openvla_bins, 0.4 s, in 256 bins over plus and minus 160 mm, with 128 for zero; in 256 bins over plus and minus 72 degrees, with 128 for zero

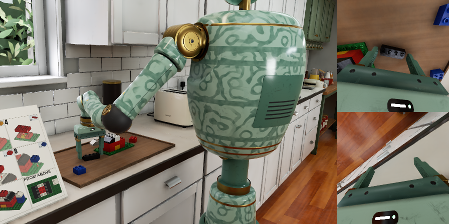R 352 34 1666, -4 97 22, -86 8 -50, 110. L -310 166 1190, -3 97 22, -80 11 -58, 78. Base. Camera 1374, 4 -97 -22

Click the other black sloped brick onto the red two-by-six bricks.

128 128 128 128 128 128 255 128 130 129 128 128 128 89 128 128 128
